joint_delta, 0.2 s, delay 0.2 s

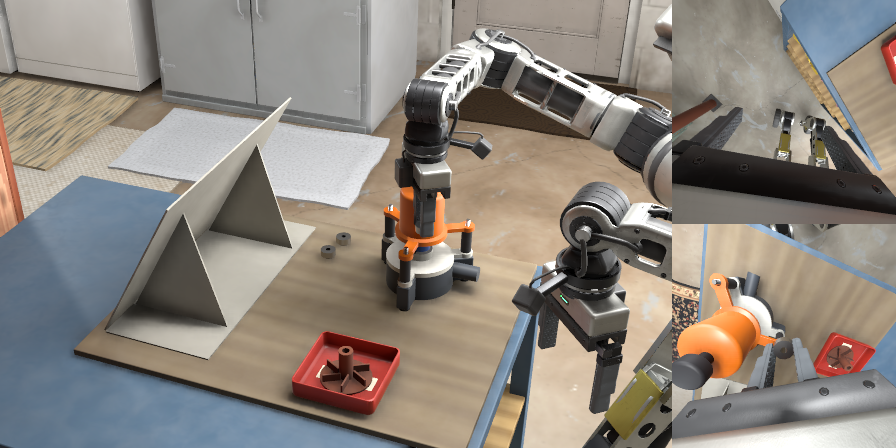R joints 116 47 -101 98 -71 96 -124, 443 -219 185, 0 0 -100, 11 99 0, 25. L joints 128 44 -108 96 117 -97 49, 434 213 233, 0 0 -100, 0 -100 0, 110. Torso joints 349. Base. Camera 949 947 963, -25 -81 -52, -95 30 -1

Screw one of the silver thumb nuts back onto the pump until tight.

R449505514462457492192475 L500501500502499501500500 T501 B500500500
